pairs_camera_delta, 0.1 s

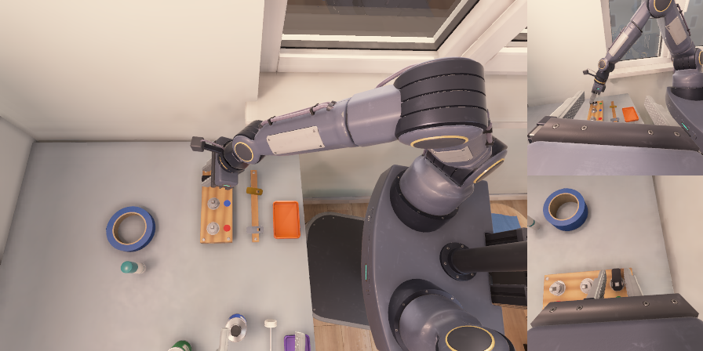R -144 1 730, -57 30 77, -3 -94 34, 32. L -1 254 443, 7 -91 41, 97 16 19, 110. Camera 762, 6 -34 -94

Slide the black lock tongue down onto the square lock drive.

R: position x=-6 y=+4 z=+13 rotation rx=+0.0 ry=-0.2 rz=+0.1 | L: position x=+0 y=+0 z=+0 rotation rx=+0.0 ry=+0.0 rz=+0.1
